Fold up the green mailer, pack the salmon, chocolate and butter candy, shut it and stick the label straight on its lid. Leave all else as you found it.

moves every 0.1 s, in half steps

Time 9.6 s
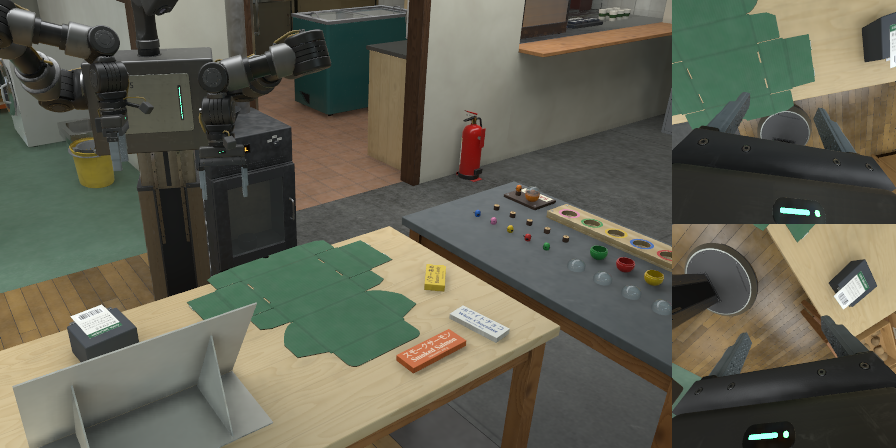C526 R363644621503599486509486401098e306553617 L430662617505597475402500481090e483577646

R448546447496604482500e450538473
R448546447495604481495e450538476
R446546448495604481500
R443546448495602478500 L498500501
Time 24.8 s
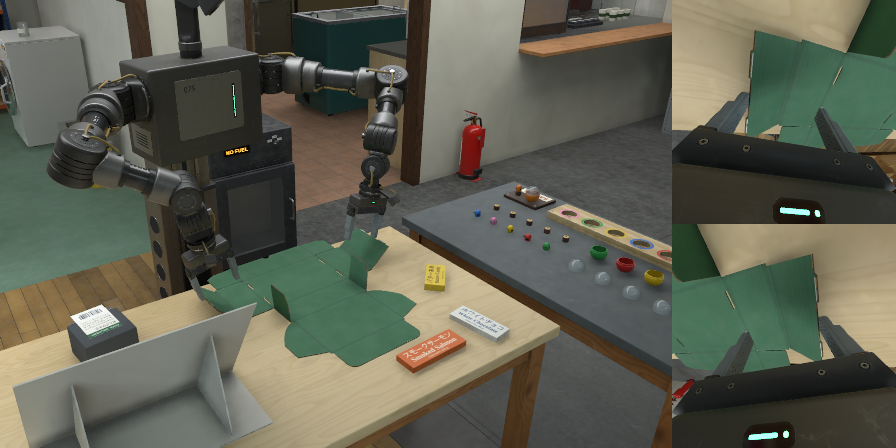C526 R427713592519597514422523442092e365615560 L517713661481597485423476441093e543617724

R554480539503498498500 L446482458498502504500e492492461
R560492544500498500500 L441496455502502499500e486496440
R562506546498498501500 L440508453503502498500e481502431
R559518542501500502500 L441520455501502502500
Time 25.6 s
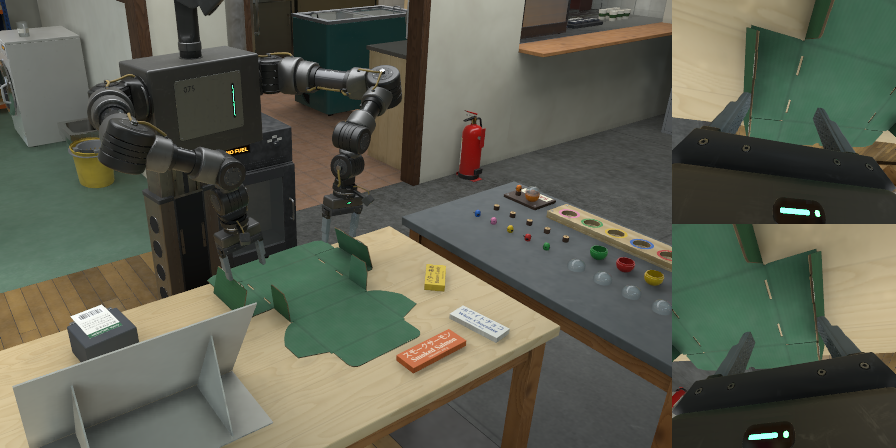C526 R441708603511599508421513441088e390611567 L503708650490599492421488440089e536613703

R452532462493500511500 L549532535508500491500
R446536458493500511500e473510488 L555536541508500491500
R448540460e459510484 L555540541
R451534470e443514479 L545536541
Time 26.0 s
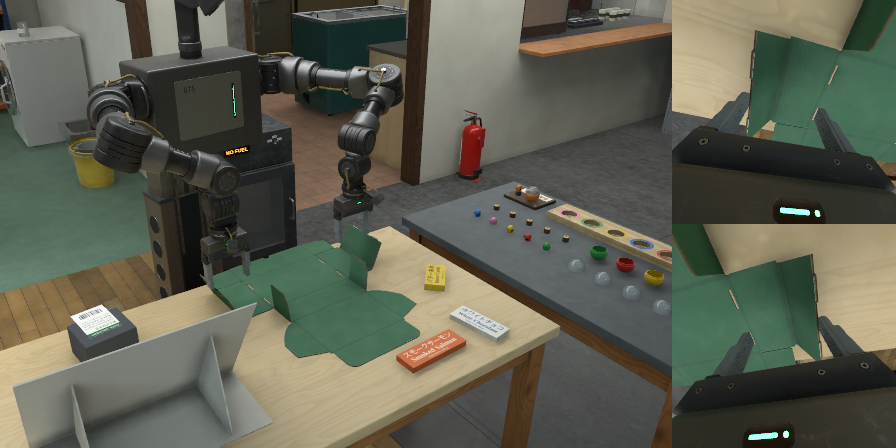C526 R430712595502600501420502440091e388609566 L514712658499600499420498439092e537612705

R445514508 L511516555
R437492553505500496500 L467492575497500505500
R438482593 L427480586e516488546
R453490611 L404488576
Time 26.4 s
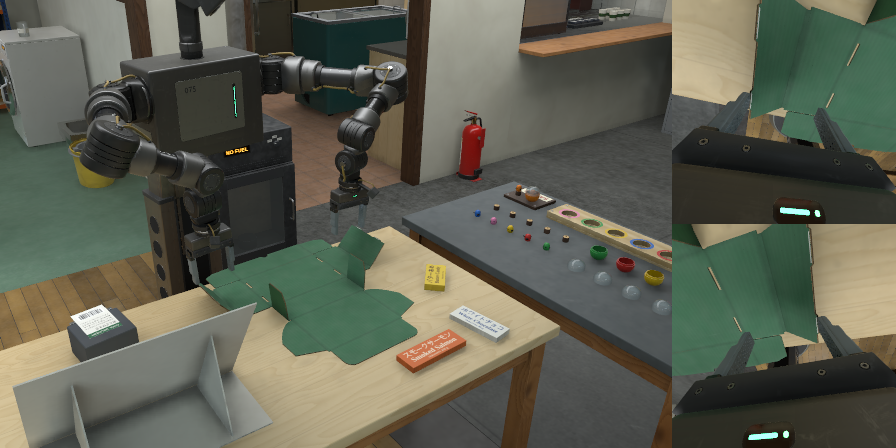C526 R420711606504600503420505440090e382610563 L507711671497600497421495440090e541612716

R489522611 L397522541
R523552594 L406552503
R536576561 L431576483
R528580532e542572530 L459580481
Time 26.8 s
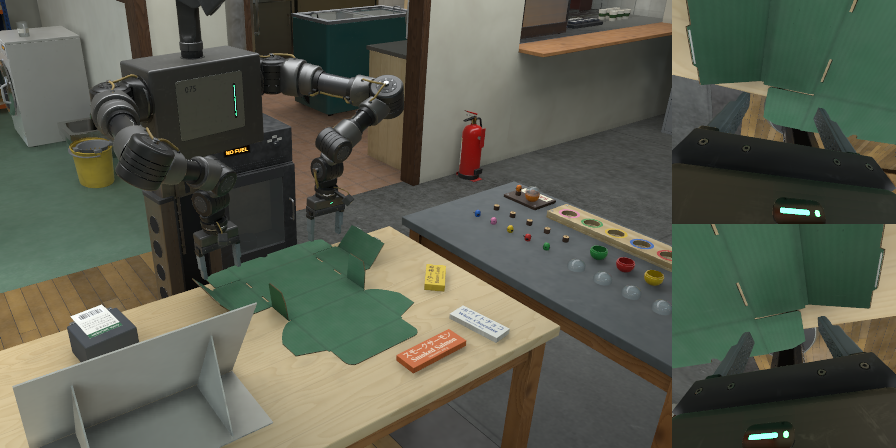C526 R423721621504600503420505440090e397620570 L491721673496600497421495439090e537620707

R513562513e515552516 L481562489
R503538508e505528506 L493540498
R498520501e497518502 L498522501
R500516500e496516501 L501516502
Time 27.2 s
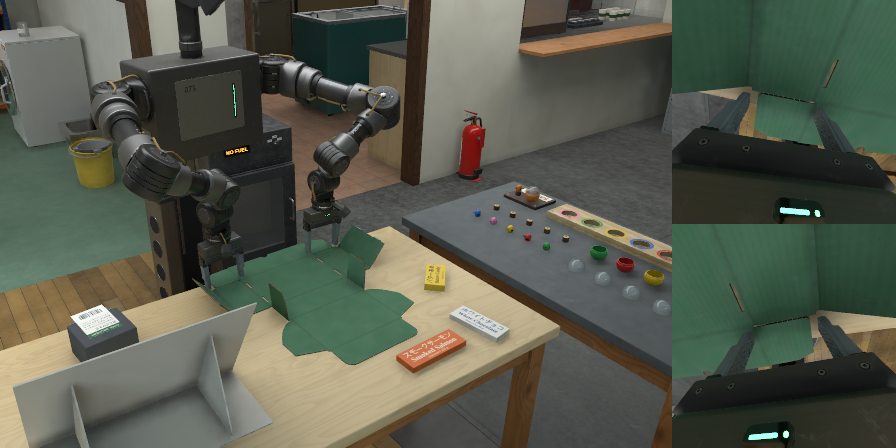C526 R424728623504600503420505440090e399627572 L489728672496600497421495439090e535628705

Re497510500
hold
hold
hold
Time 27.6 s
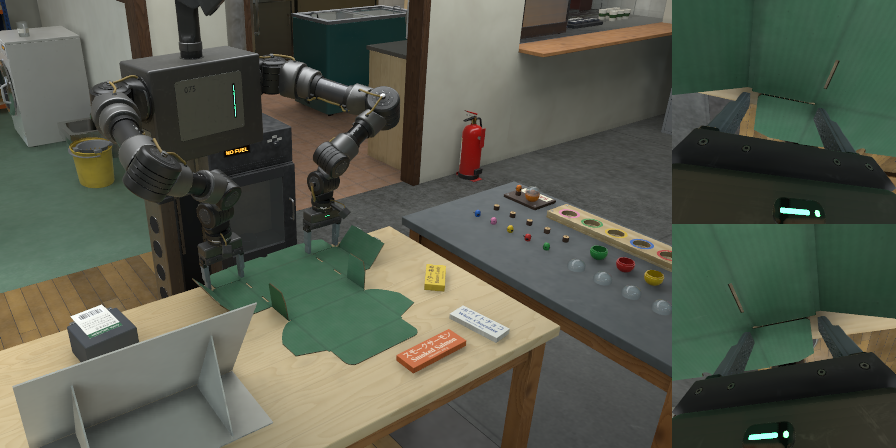C526 R424728623503600503420504440090e399628573 L489728672496600497421495439090e535628704

R505504503 L492504496
R510502510 L484502492
R514502514 L480502491
R514502514 L481502489
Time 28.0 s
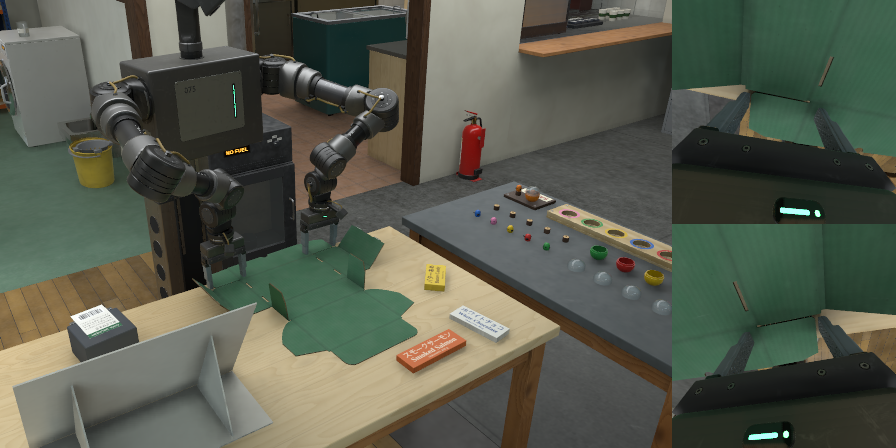C526 R425728624503600502420504440091e401628574 L487729671497600497420496440091e534629702

R510502510 L488502492
R508500507 L492500493
R508494507 L492494493
R508486507503500495500 L492486493
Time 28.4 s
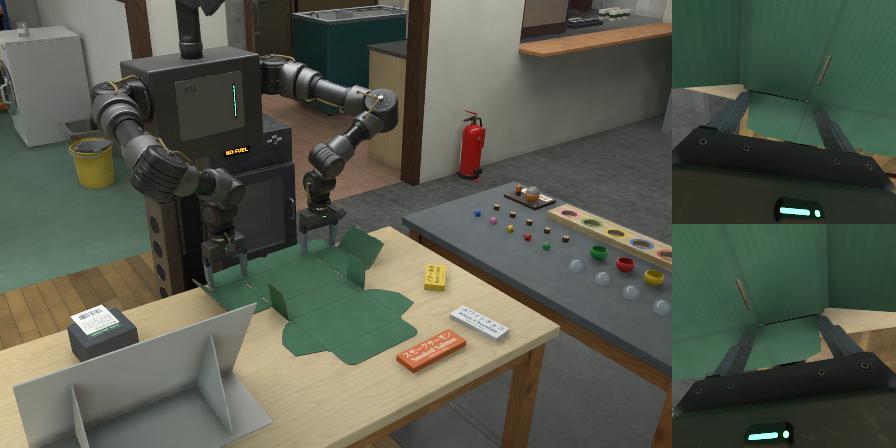C526 R425728624502600502420503440092e403628574 L487728671497600498421496439092e533629701

R511474507507500489500 L489474493492500509500
R512464508512500483500 L488466492488500517500
R514458512515500478500 L485458491483500524500
R517454515520500474496 L482454486480500526496
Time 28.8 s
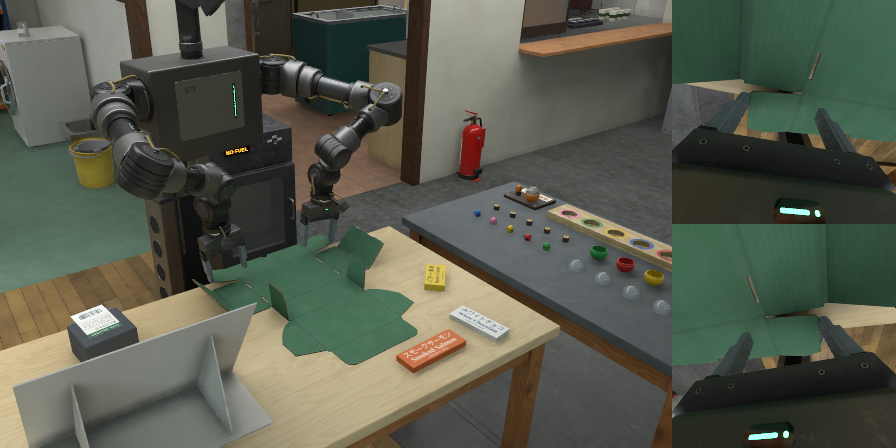C526 R426722625511599508421514440092e396625570 L486722671488599492421486440093e537626708

R522452515520500474500 L479452483480500526500e525486570
R528452519520500474500 L474454480480500526500e519486559
R534458524518500478491 L467460475482502522491
R537468527514500482482 L465468472486500518481
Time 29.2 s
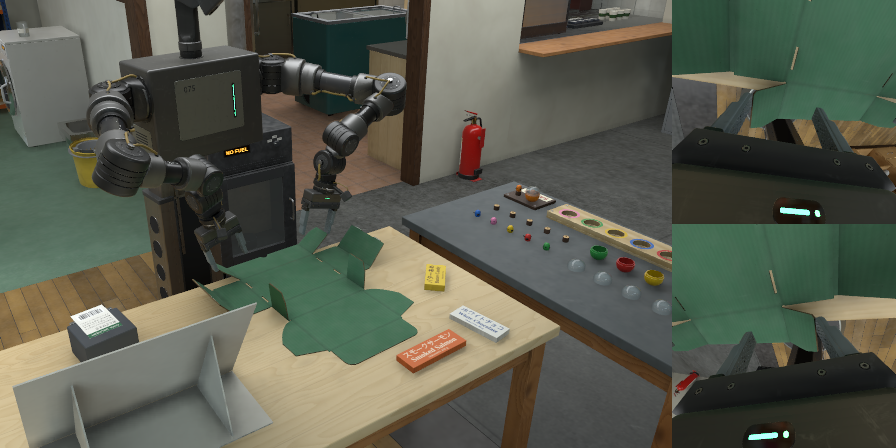C526 R428712627522596516424528442078e386622565 L483712669478596483423473442078e541621718

R546478532 L457478465
R549492535507500492483e538500516 L453494463495500509484
R550504537506500498500 L452506462497502505500
R549518535506500498483 L456518464498502504483
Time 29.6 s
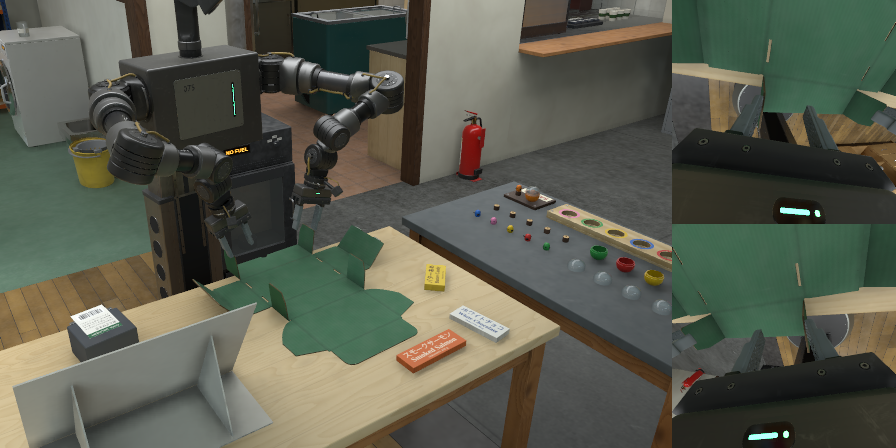C526 R436708633524596517424529442049e394617568 L476708663477596482424471442050e539618710

R545530531506500495500 L461530467498500507500
R538536526508500491488 L465536472493500511488
R529546520510500487500 L471546477490500513500
R530536522512500483495 L471540477485500517495
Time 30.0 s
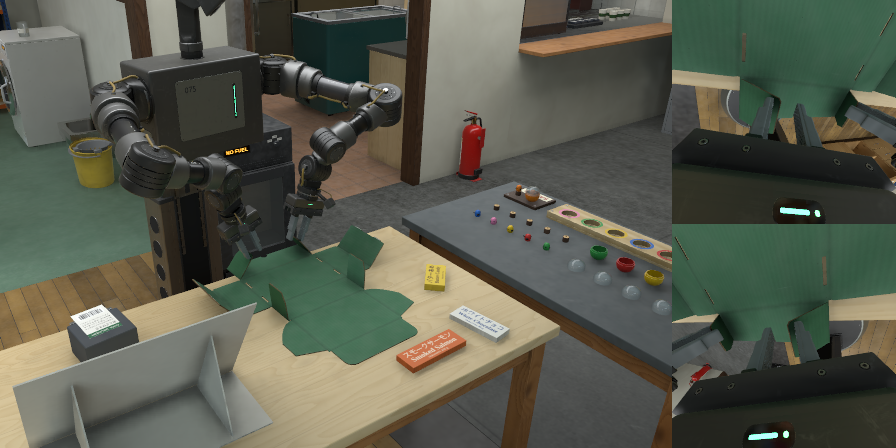C526 R443714638529593522426536444025e397625571 L469714657471593479426464444025e536626706

R522538518514500482500 L476538483485500517500
R517540515512500483500 L480540488485500517500
R513538510512500486500 L485536491488500514500
R511530507508500488500 L491532492493500511500
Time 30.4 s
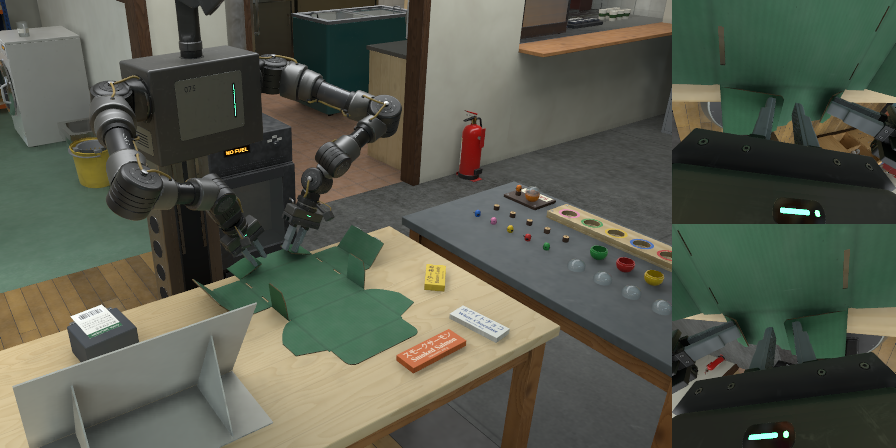C526 R446721640538588529430548447025e389637570 L466722655462588471430452447025e536637713

R505518503 L496520495495500507500
R501504502500500497503 L499504498498500501503
R493480495495500507500 L505480506505500493500
R485460491490500516511e554432503 L513458513513500484509e502442458
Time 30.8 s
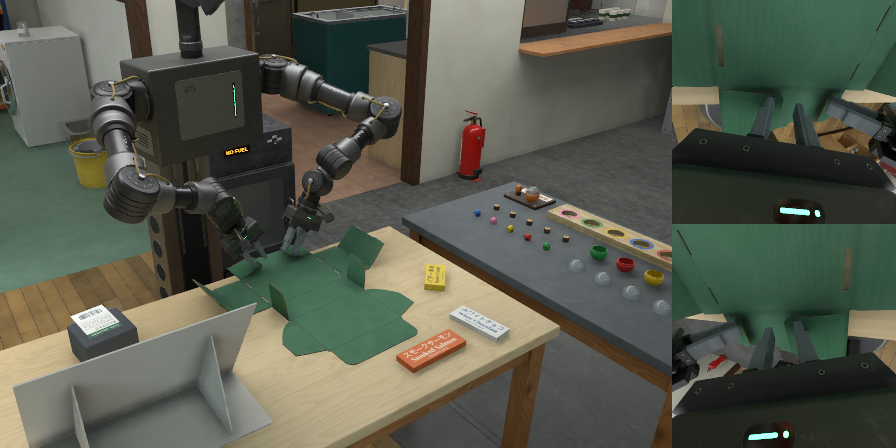C526 R446721640538588529430547447034e387640570 L466721655462588472430453447035e536638714

R475446481481500525500 L525448519519500475500e496420437
R464450475476500531509 L536450525522500470509e490408429
R455460466473500534500 L543460532525500467500e484414431
R451474465475500533507 L547472537527500466507e480430437
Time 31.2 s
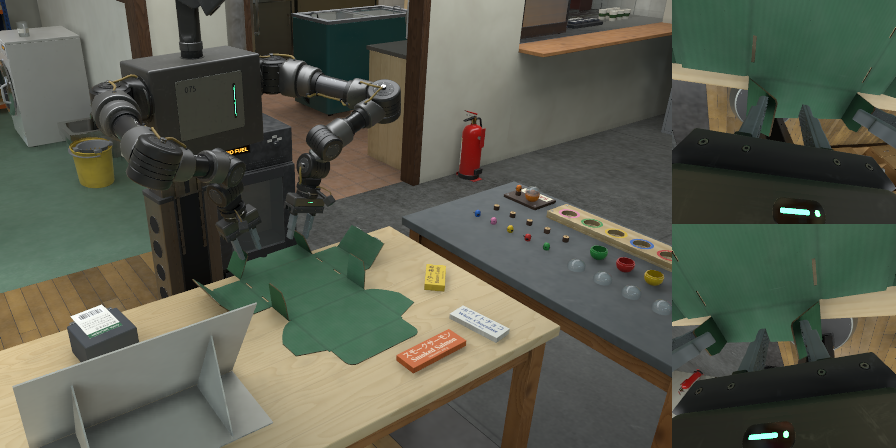C526 R439712635520597515423525441051e401621573 L473712661480597485423475441051e535622702

R455482466478500530500 L543480532523500471500e476448447
R468482472483502524500 L535482528518498478500
R497466477491514515500 L521470529514482489500
R525454480498530507504 L506458536513462497490
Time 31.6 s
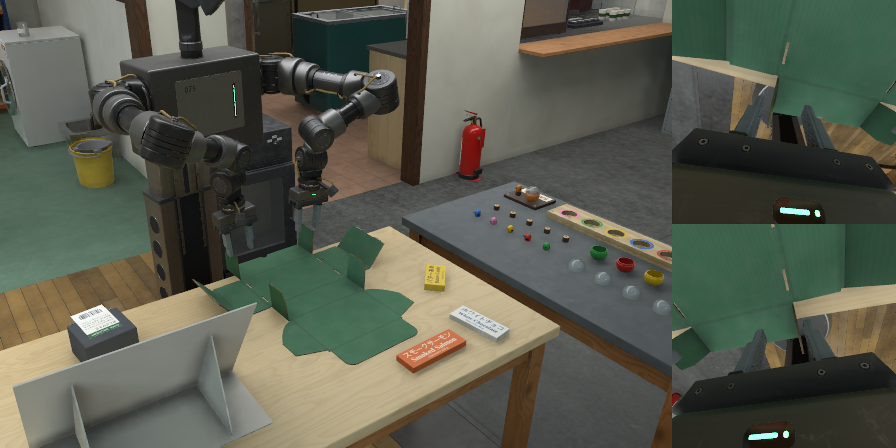C526 R435707630507600505417509444056e408611577 L479707666493600496425492434052e532613695

R549458481504556505500 L490460541514438502500
R560474483507578505504 L480472546515420503479
R566492481507592505500e508498504 L472490548517412502500e492490486
R569504481507594505505e520508515 L467502549518408501489e488498479
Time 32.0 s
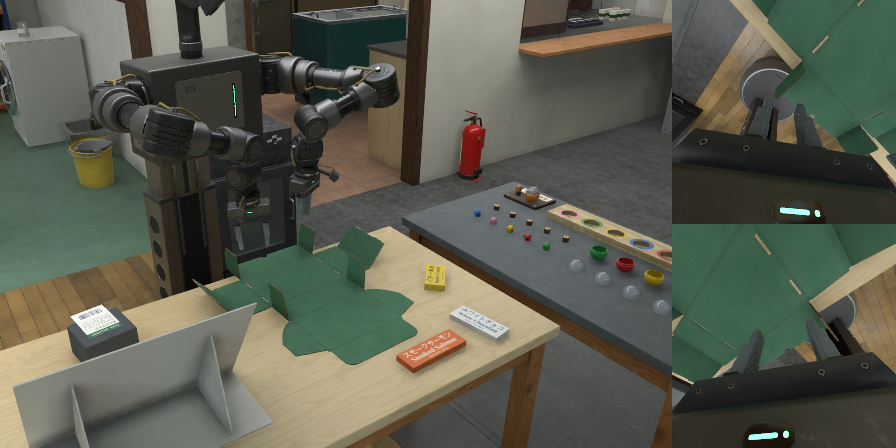C526 R447702626507600506401507492064e409607578 L475703675492600501468499405024e532609695

R570510482507594505500 L466512547520408499500
R570512485507594505505 L466520545522408498490
R565522492507594505500 L473534537522408495500
R562532497505592503506 L480546526521410494490
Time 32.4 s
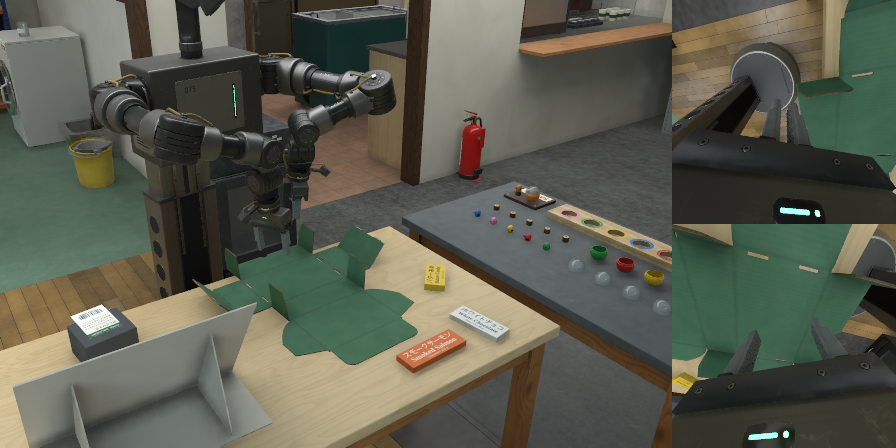C526 R460705624507600506415503552075e414611581 L469707683491599510527512405003e529613690

R553548506504580505500 L490552513518422494500
R547558514502564503504 L497550505513440494500e493540495
R536560520501536502500 L498532501508466497500
R528554519
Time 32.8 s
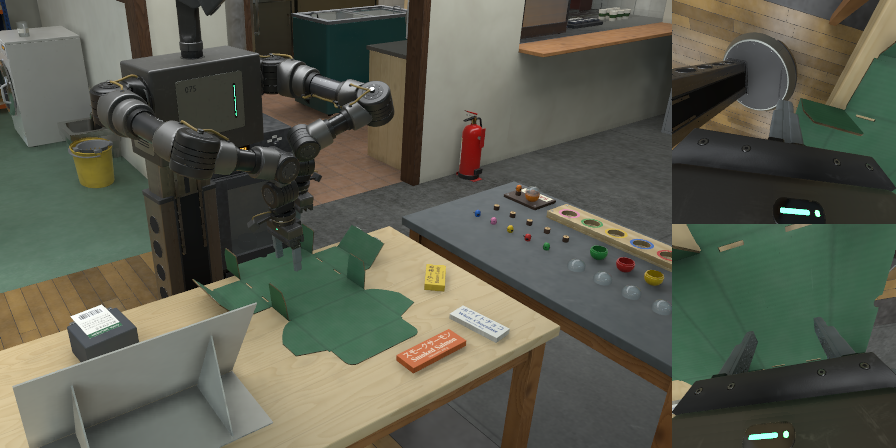C526 R468716626506600505440500580080e420621587 L468715684489598514559518421000e528620689

R514534512 L498502501
R507514505 L500500500500500500500
hold
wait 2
R498522501500500500508 L499506498
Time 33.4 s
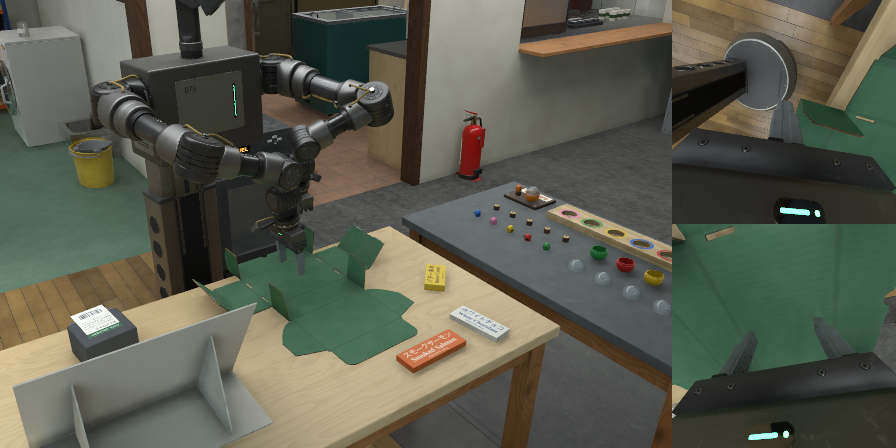C526 R470719627507600505439500580080e422625590 L468715684489598514560518422000e528621689

R497544500e499526506 L502510496
R497552500e503530510 L504512492
R500542500 L508508488
R500532500 L510504487
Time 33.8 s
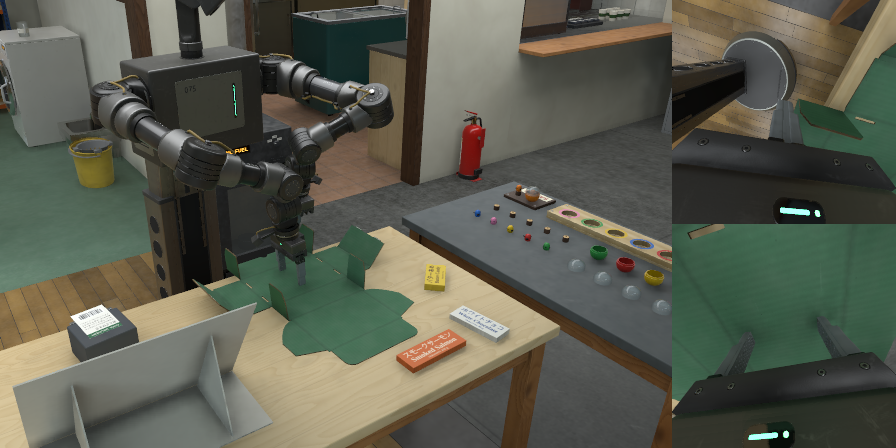C526 R470727627507600505439500580088e422630591 L469717683489598514559518422000e528622689

R498526501 L512498486
R498522501 L514486482495498497500
L517474476493500495500
L524464469489500493500
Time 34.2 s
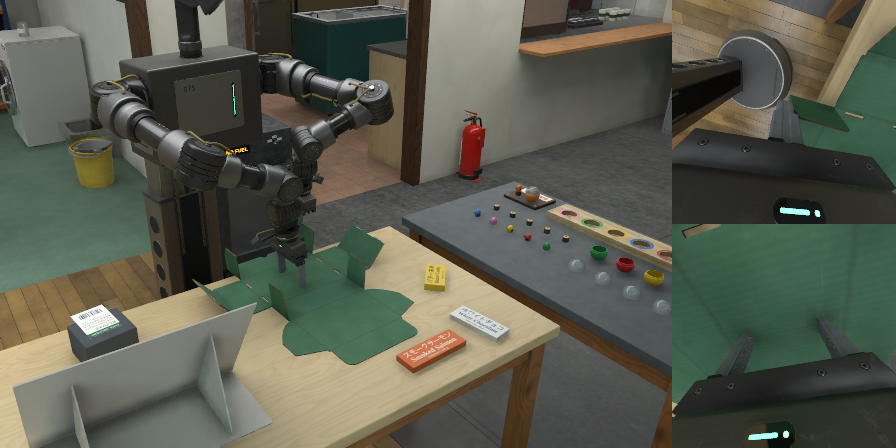C526 R470728627507600505439500580088e423630592 L471715680491599512560515421000e528619690

L530460461488500492500
L538462452486500488500
L542468446486500488500
L545478441488500492500
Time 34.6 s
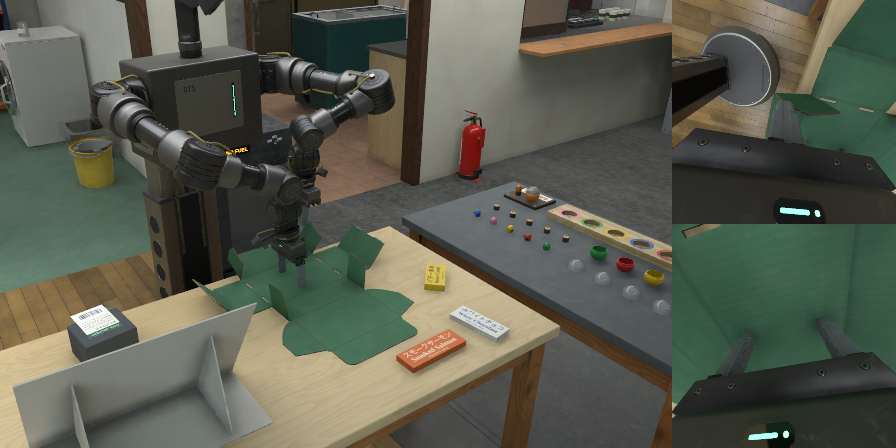C526 R470728627507600505439500580088e423631592 L476708672497600504560505420000e529612690

L548488439491500495500
L548500439e501486504
L547510440
L543518445
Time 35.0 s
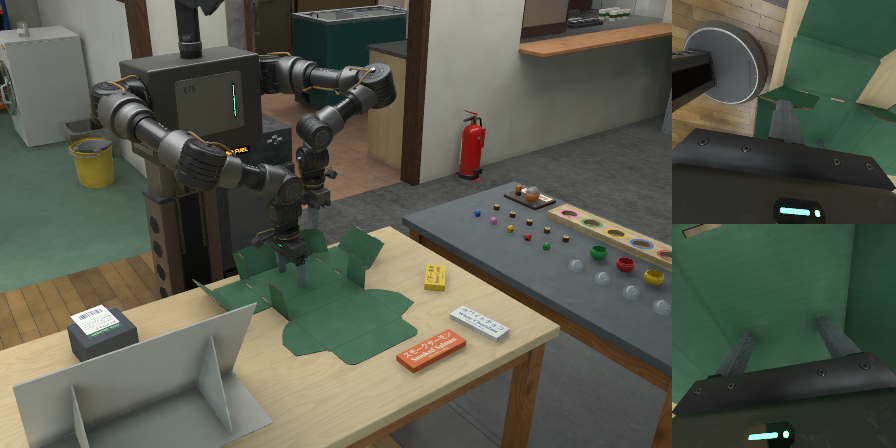C526 R470728627506600505439500580088e423631592 L485707662500600500560500420000e529608691

L537522453
L525518470
L513506484
L513476484499500498500
